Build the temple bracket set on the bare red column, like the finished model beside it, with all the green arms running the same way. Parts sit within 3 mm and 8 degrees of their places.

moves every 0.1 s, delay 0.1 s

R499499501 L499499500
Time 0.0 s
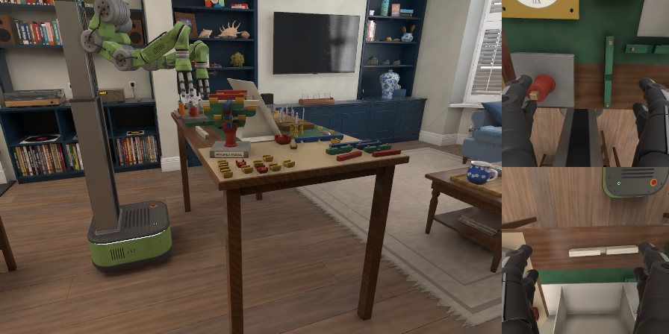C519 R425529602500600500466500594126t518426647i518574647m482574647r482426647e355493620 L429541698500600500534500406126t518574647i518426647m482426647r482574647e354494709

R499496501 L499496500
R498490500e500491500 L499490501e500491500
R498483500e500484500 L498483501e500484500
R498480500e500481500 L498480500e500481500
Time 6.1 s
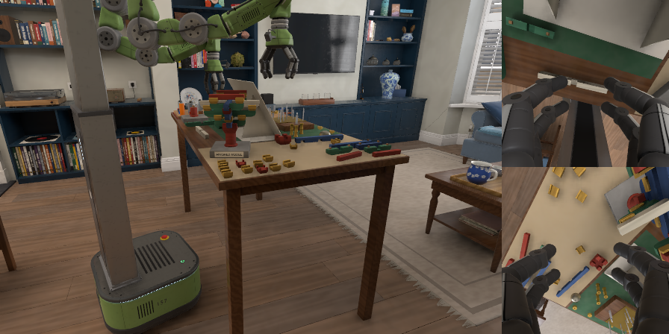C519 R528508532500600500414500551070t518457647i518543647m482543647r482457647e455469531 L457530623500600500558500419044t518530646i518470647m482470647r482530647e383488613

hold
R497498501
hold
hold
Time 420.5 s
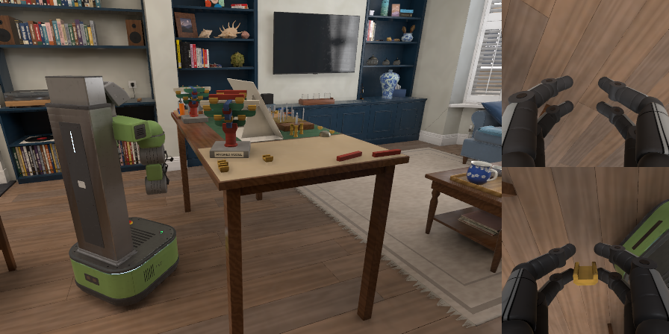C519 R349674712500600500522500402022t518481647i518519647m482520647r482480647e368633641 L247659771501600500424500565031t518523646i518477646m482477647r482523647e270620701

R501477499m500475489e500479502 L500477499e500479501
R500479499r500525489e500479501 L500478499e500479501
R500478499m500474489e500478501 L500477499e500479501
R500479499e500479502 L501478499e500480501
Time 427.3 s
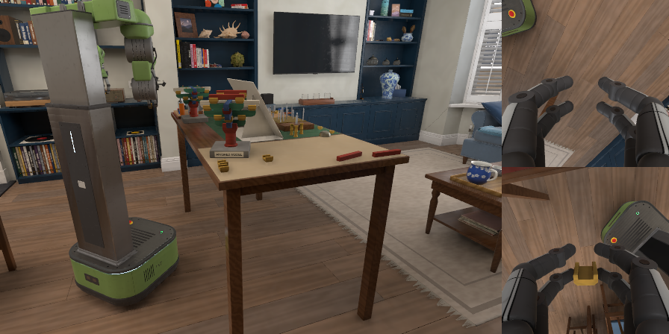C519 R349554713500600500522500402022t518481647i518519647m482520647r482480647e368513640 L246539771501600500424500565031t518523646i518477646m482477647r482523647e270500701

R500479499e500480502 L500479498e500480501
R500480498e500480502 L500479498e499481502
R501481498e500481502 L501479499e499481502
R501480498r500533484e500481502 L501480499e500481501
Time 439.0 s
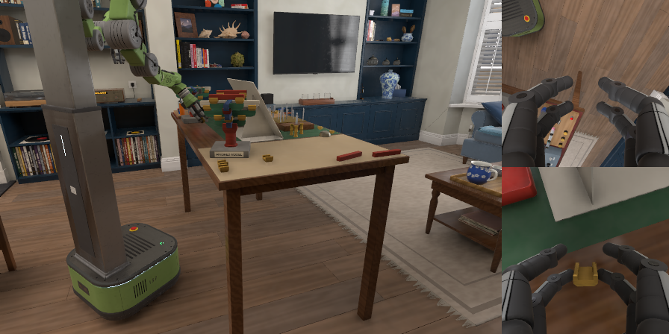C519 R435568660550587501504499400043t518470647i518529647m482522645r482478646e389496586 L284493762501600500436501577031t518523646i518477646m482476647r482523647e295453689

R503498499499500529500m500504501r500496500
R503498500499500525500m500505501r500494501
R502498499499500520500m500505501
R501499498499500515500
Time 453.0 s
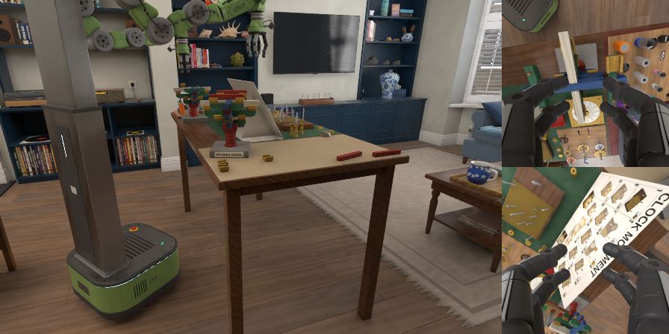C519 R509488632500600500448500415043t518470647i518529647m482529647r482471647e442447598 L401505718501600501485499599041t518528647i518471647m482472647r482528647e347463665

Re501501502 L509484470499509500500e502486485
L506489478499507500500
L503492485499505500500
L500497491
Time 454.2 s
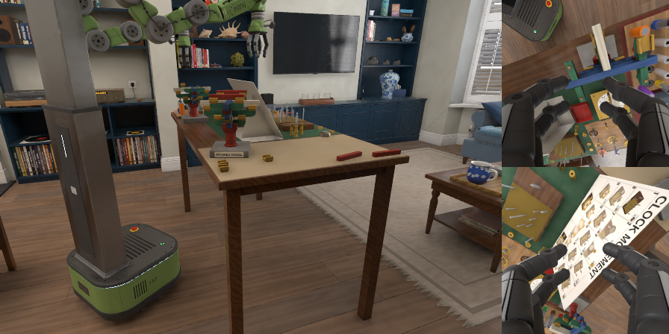C519 R511487627501600500446500416043t518470647i518529647m482529647r482471647e445447592 L409498702501600500501500600041t518528647i518471647m482472647r482528647e351458655

B490467467
B488461462
B487456457
B485452452
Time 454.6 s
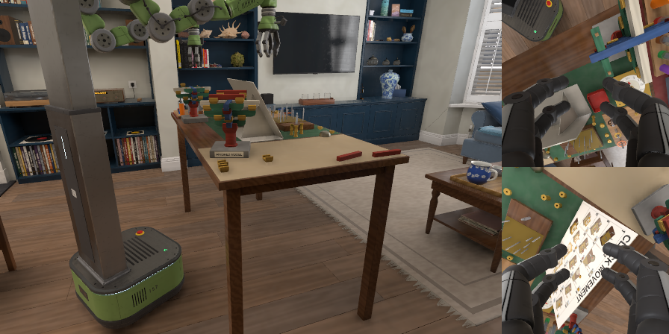C519 R525488595500600500438500422043t518470647i518529647m482529647r482471647e456447566 L431498681500600500511500599041t518528647i518471647m482472647r482528647e370458639

B484448448
B483445445
B482443443
B482443443
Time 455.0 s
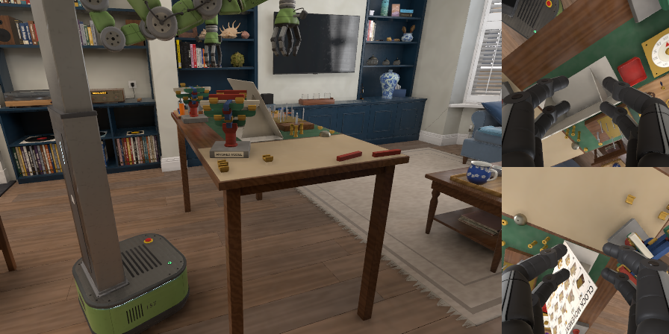C519 R537488553500600500428500431043t518470647i518529647m482529647r482471647e464447536 L456498650500600500525500597041t518528647i518471647m482472647r482528647e388458620

B482444444
B482445445
B483447447
B485450450
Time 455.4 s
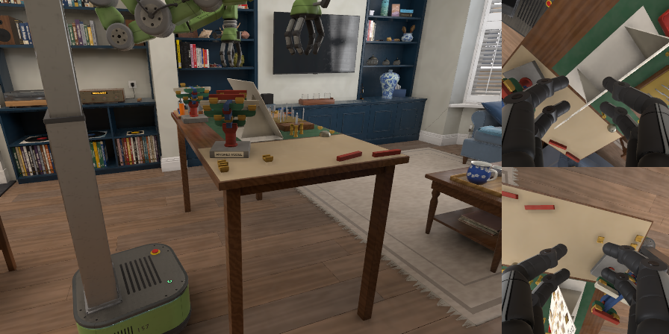C519 R545488490500600500416500446043t518470647i518529647m482529647r482471647e470447484 L484498601500600500543500590041t518528647i518471647m482472647r482528647e412458582

B486455455
B488460460
B490466466
B492472472
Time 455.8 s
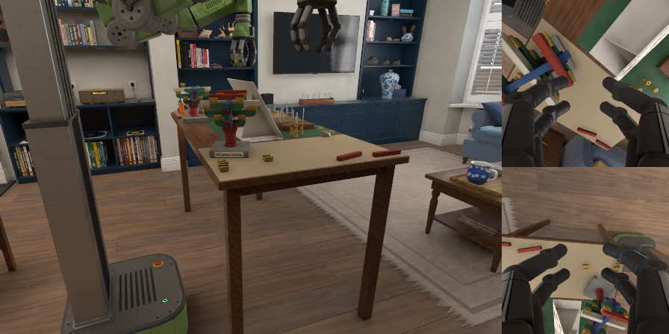C519 R543488447500600500409500458043t518470647i518529647m482529647r482471647e468447453 L497498565500600500554500584041t518528647i518471647m482472647r482528647e423458557

B494479479
B497487487
B499494494
hold
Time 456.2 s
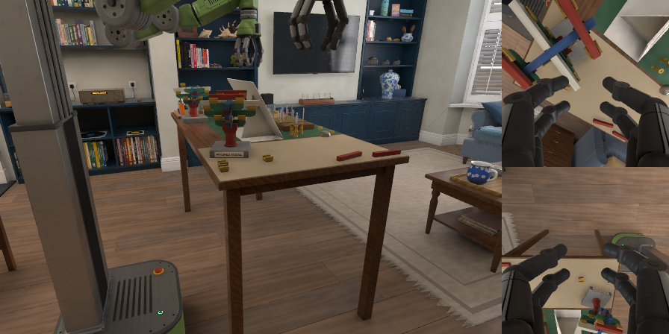C519 R540488429500600501407500463043t518470647i518529647m482529647r482471647e466447442 L501498549500600500559499581041t518528647i518471647m482472647r482528647e426458548

L498500503500500500500
hold
hold
hold
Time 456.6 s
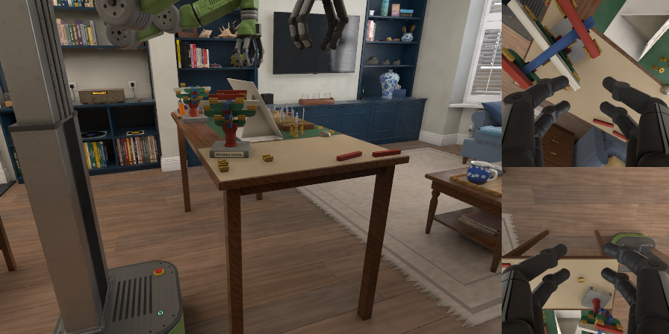C519 R540488430500600500407500463043t518470647i518529647m482529647r482471647e467447442 L501498551500600500559500581041t518528647i518471647m482472647r482528647e426458548

hold
hold
hold
hold
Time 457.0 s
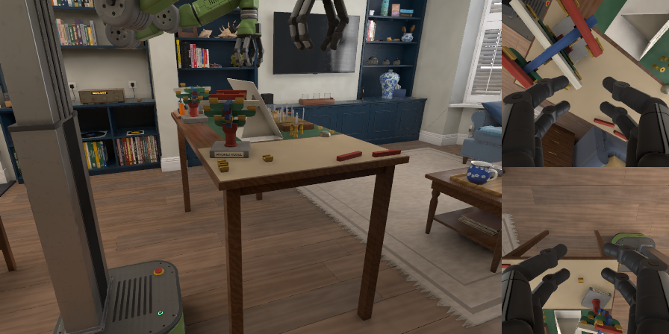C519 R540488429500600500407500463043t518470647i518529647m482529647r482471647e467447442 L501498549500600501559499581041t518528647i518471647m482472647r482528647e426458548

L499504490500502500500
L499509476500503500500
L500514462500505500500
L501517453500506500500
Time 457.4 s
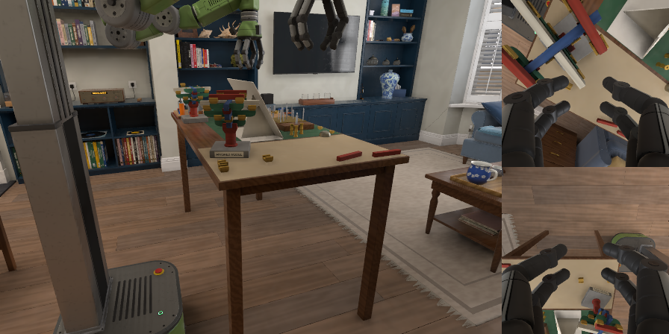C519 R540488430500600500407500463043t518470647i518529647m482529647r482471647e467447442 L501501543500600501562500579041t518528647i518471647m482472647r482528647e426461544

L501521448500507499500
L500524448499508499500
L499527450499509500500
L498530452499509500500
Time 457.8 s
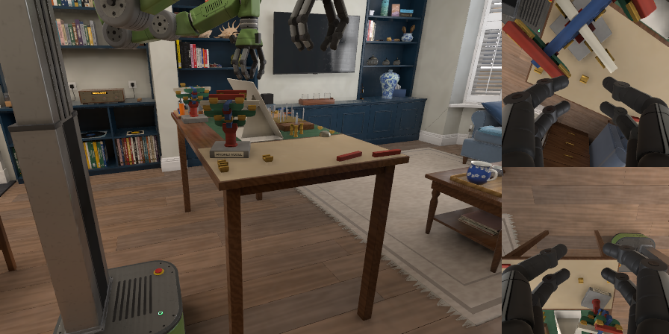C519 R540488429500600500407500463043t518470647i518529647m482529647r482471647e467447442 L501511520500600501570500571041t518528647i518471647m482472647r482528647e427468534

R498499501 L495535455499509499500
L492538458499509499500
L487542462499509499500
L483544465499509499500
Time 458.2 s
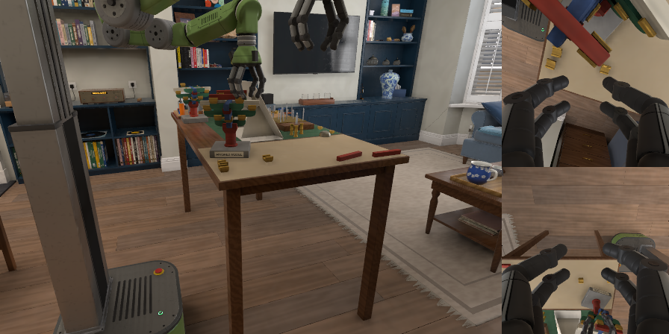C519 R540488429500600500407500463043t518470647i518529647m482529647r482471647e467447442 L498527501500600500579500561041t518528647i518471647m482472647r482528647e425477526

L480546469499509500500
L479547472499509500500
L479548475499510499500
L479548478500510499500
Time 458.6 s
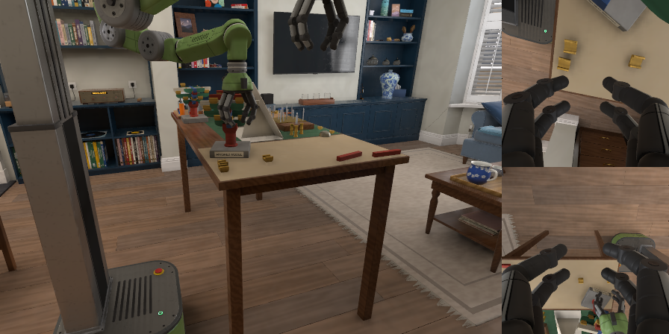C519 R540488429500600500407500463043t518470647i518529647m482529647r482471647e467447442 L490547488499600500587500550041t518528647i518471647m482472647r482528647e420487522

L481543483500509499500
L484537488499508499500
L488528493499506500500
L491519497499504500500
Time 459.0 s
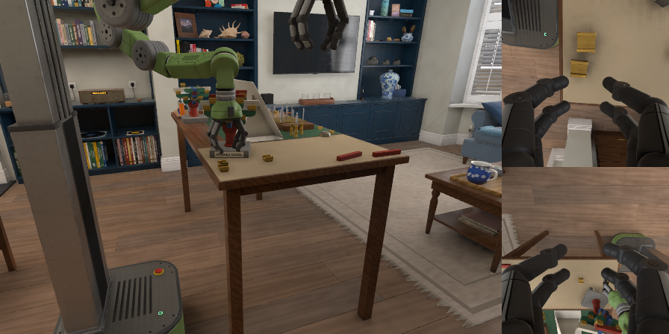C519 R540488429500600500407500463043t518470647i518529647m482529647r482471647e467447442 L482565481500600500593500538041t518528647i518471647m482472647r482528647e416492520

L495509499
hold
hold
hold
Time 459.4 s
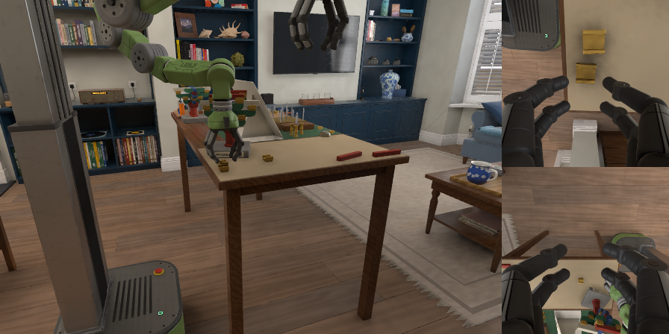C519 R540488429500600500407500463043t518470647i518529647m482529647r482471647e467447442 L481569480500600500593500536041t518528647i518471647m482472647r482528647e415493520

hold
L499498502
hold
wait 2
L498508501500501500500
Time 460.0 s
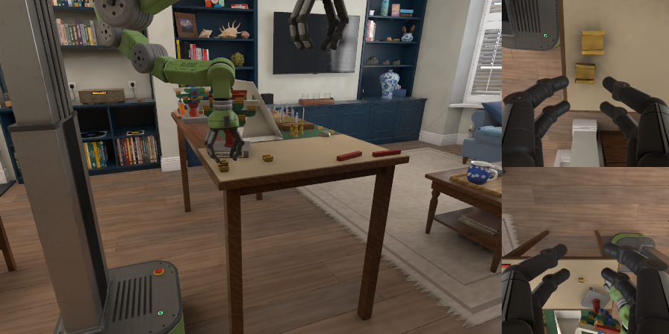C519 R540488429500600500407500463043t518470647i518529647m482529647r482471647e467447442 L481568480500600500593500536041t518528647i518471647m482472647r482528647e415493520

L498516501500503500500
L498518500
L498517500500501500500
L499513500
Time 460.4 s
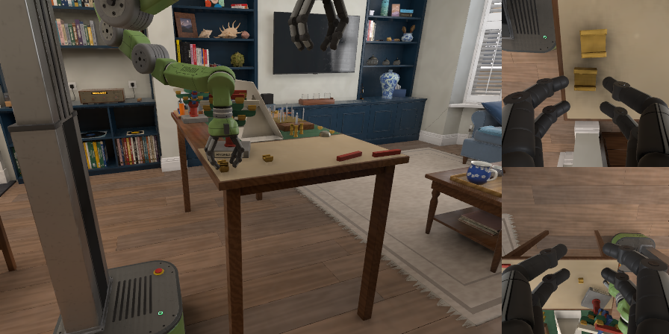C519 R540488429500600500407500463043t518470647i518529647m482529647r482471647e467447442 L481576480500600500594500533041t518528647i518471647m482472647r482528647e417493519

L498509501
L498504501
hold
hold
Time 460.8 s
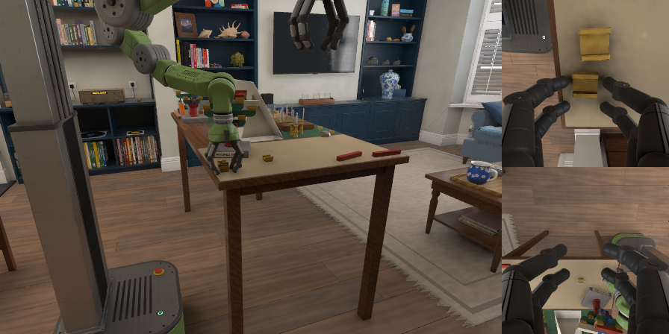C519 R540488429500600500407500463043t518470647i518529647m482529647r482471647e467447442 L480579480500600500594500533041t518528647i518471647m482472647r482528647e417493519

Lt500497500i500503500m500503500r500497500
Lt500495500i500505500m500505500r500494500
Lt500495500m500505500
Lt500495500i500505500m500505500r500494500
Lt500495500i500505500m500505500r500496500
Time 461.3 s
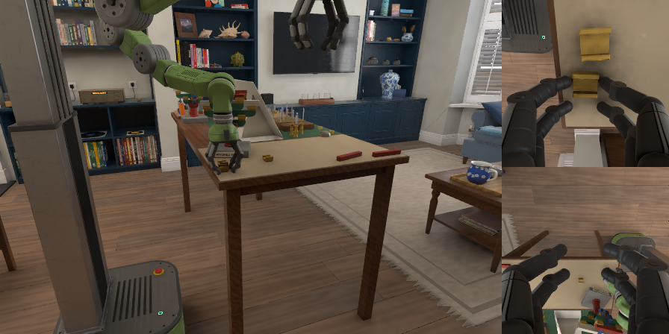C519 R540488429500600500407500463043t518470647i518529647m482529647r482471647e467447442 L481579480500600500594500533031t518523647i518476647m482477647r482523647e417494519

Lt500498499i500503499m500503499r500496499
Lt500494498i500508497m500508497r500492497
Lt500493498i500511497m500509497r500490497
Lt500493498i500509498
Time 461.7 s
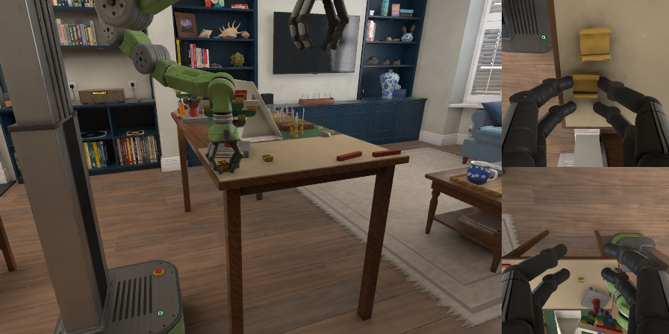C519 R540488429500600500407500463043t518470647i518529647m482529647r482471647e467447442 L481579480500600500594500533027t518521646i518479646m482482645r482517645e417494519

Lt500493498i500510498m500505499
hold
Lt500494498i500509497m500501500
Li500507498m500499501r500501501
L499497501t500496499i500506498m500496501r500503501
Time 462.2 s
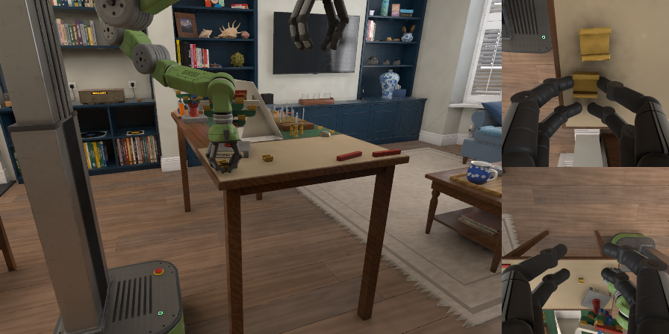C519 R540488429500600500407500463043t518470647i518529647m482529647r482471647e467447442 L481579480500600500594500533026t518521646i518479646m482488644r482511644e417494519

L499489502i500505499m500496501r500504501
L499477503t500497499i500504499m500496501r500504501
L498463505
L498452508t500496499i500506498m500500501r500501500
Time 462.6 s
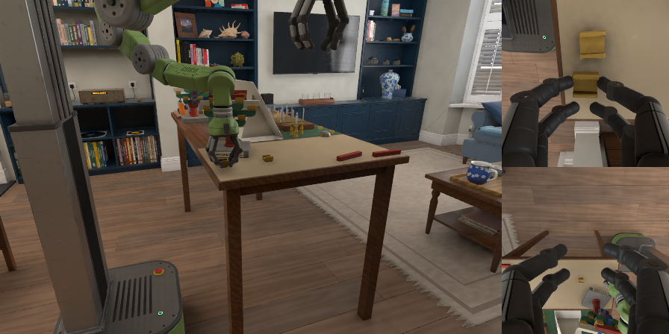C519 R540488429500600500407500463043t518470647i518529647m482529647r482471647e467447442 L481569481500600500594500533027t518521646i518478647m482484645r482515645e415494521

L499444511t500495498i500508497m500502499r500498499
L499441514501499500500t500494498i500509497m500504498r500496498
L500440517t500493498m500504499r500496499
L500440519t500492498i500509498m500503499r500496499
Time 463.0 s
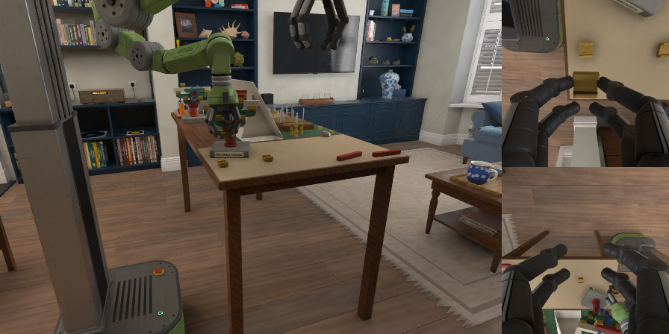C519 R540488429500600500407500463043t518470647i518529647m482529647r482471647e467447442 L481548486501600500594499534026t518521646i518479646m482487644r482513644e413491524

L500441523i500510498m500503500
L500444528t500493498m500501500r500499500
L500449534t500495499i500508498m500499501r500502501
L500455540t500496499i500507498m500496501r500504501
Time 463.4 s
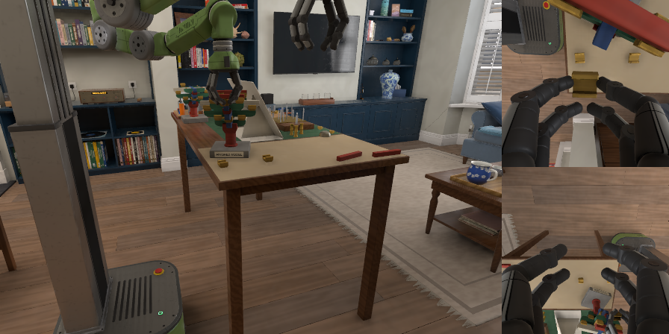C519 R540488429500600500407500463043t518470647i518529647m482529647r482471647e467447442 L482521498501600500594499534026t518520647i518478647m482489644r482510644e413480529

L499465547t500497499i500505498m500495501r500505501
L498475552t500498499i500504498m500495501r500505501
L497485557i500503499m500496501r500504501
L495493561i500504499m500498501r500502501
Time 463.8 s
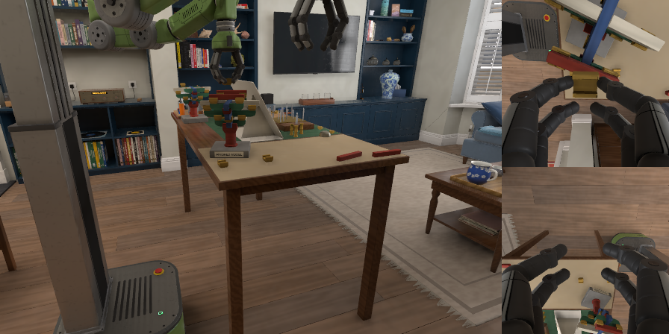C519 R540488429500600500407500463043t518470647i518529647m482529647r482471647e467447442 L483510520501600500594499534027t518521647i518478646m482484645r482516645e411472537

L492500563t500494498i500508498m500503499r500497499
L491505563t500492498i500511497m500507498r500493498
L489507562
L487507562
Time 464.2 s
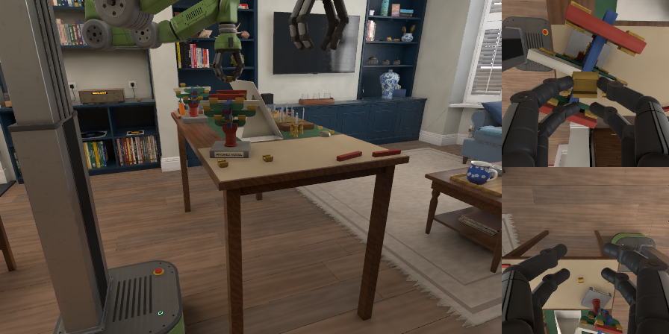C519 R540488429500600500407500463043t518470647i518529647m482529647r482471647e467447442 L481511546501600500594500534026t518520647i518479646m482488644r482511644e407472547

L484508561t500494498i500509497m500499500r500500501
L482507560t500496499i500507498m500497501r500503501
L479505559t500497499i500505499m500495502r500505502
L476504558i500504499m500495501r500505501
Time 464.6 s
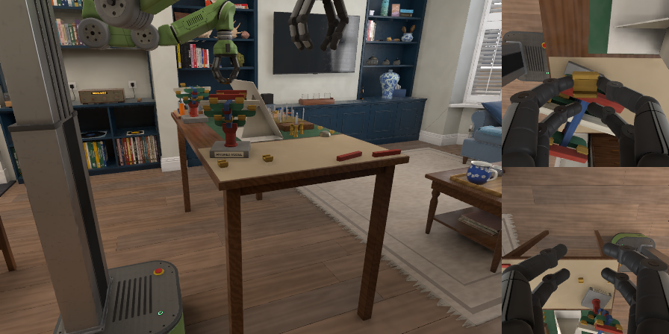C519 R540488429500600500407500463043t518470647i518529647m482529647r482471647e467447442 L475514573501600500594500534026t518521647i518479646m482487645r482512645e402473554

L473504557t500498499i500503499m500496501r500504501
L471502556m500497501r500503501
L469502555
L468502554t500495498i500507498m500502499r500498499
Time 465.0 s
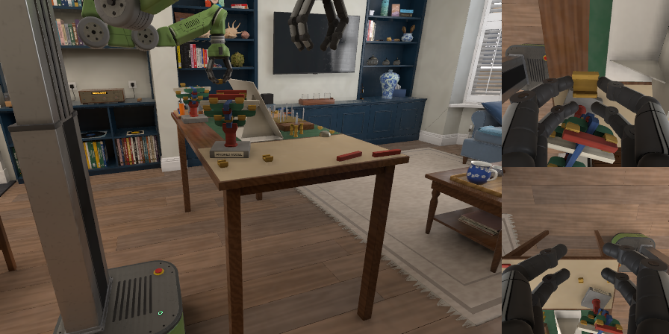C519 R540488429500600500407500463043t518470647i518529647m482529647r482471647e467447442 L464515597501600499594500534027t518521647i518478646m482483646r482516646e398473561

L467502553t500494498i500508498m500504498r500496498
L466503552m500505498r500495498
L465504552t500493499i500510498m500505499r500496499
L464503552t500493498i500511497r500496499
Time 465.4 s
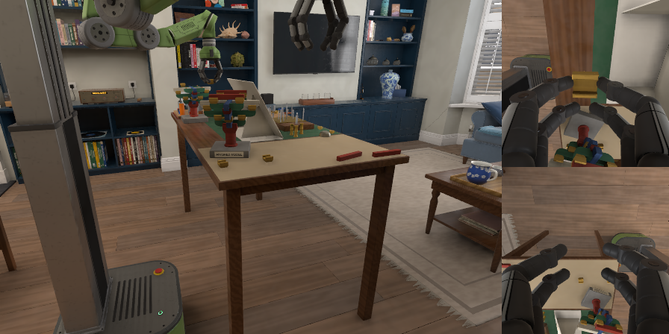C519 R540488429500600500407500463043t518470647i518529647m482529647r482471647e467447442 L452516618501600500594500534026t518520646i518478646m482487644r482513644e396472567

L464503551i500510497r500498500
L464503550t500495498i500508497m500499500r500501500
L463503551t500496499i500506498m500496501r500504501
L464503551t500497500i500505499m500495502r500505502
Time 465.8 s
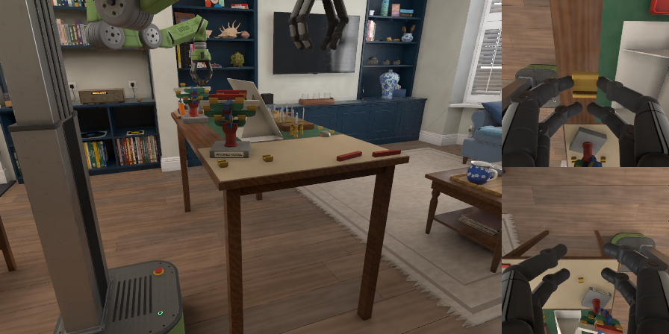C519 R540488429500600500407500463043t518470647i518529647m482529647r482471647e467447442 L436518644500600499594500534026t518520647i518479646m482488644r482511644e394470581

L464503551t500497499i500504499m500495501r500505501
L464502551t500498499i500503499m500496501r500504501
L465502550r500503501
L466502549m500498501
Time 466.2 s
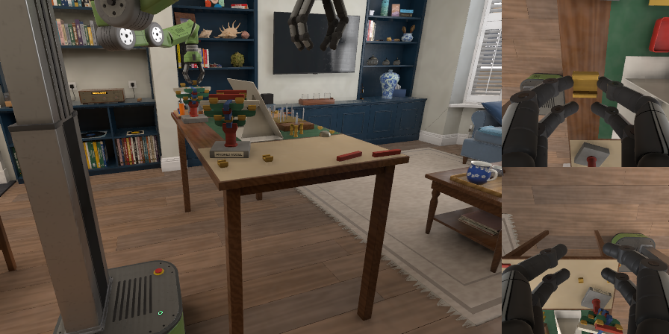C519 R540488429500600500407500463043t518470647i518529647m482529647r482471647e467447442 L422520666500600499594500534027t518521647i518478647m482483646r482516645e392467596

L469501545t500495498i500507498m500503499r500497499
L474500538t500493498i500510497m500506498r500493498
L481500527t500493498
L487500517i500510497
